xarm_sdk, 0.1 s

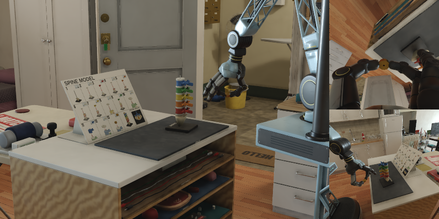R 612 -88 176, 27 -4 -96, 44 89 9, 21, tips 0 -24 158, 30 95 176, 0 21 160, -30 95 176. Base. Camera -864 1511 638, 75 -62 -24, -64 -77 0
arm.set_servo_cartesian([612.3, -88.1, 176.3, 174.7, 14.9, 152.4])
arm.set_gripper_position(117)
arm.move_thumb(0.0, -23.8, 157.5)
arm.move_index(30.3, 94.9, 176.0)
arm.move_middle(0.0, 20.5, 159.7)
arm.move_ring(-30.3, 94.8, 176.1)
base.move(0.0, 0.0, 0.0)

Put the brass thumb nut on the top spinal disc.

arm.set_servo_cartesian([616.8, -72.1, 209.5, 179.1, 16.8, 170.1])
arm.set_gripper_position(34)
arm.move_thumb(0.0, -19.6, 155.9)
arm.move_index(30.3, 94.7, 176.1)
arm.move_middle(0.0, 12.7, 156.5)
arm.move_ring(-30.3, 94.7, 176.2)
base.move(-0.2, 0.0, 0.0)
